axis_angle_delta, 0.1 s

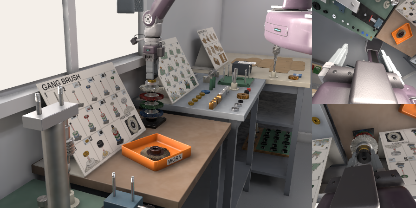R 512 -419 209, 0 -1 -100, 24 97 0, 40. L 467 318 489, 0 0 -100, 0 -100 0, 94. Base. Camera 357 935 497, 10 -95 -29, -99 -11 1

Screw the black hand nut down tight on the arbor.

right position: 0.1 0.0 0.0; rotation: 0.65 0.06 0.76 0.1; gripper: 5.5
left position: 0.0 0.0 0.0
base: 0.0 0.0 0.0
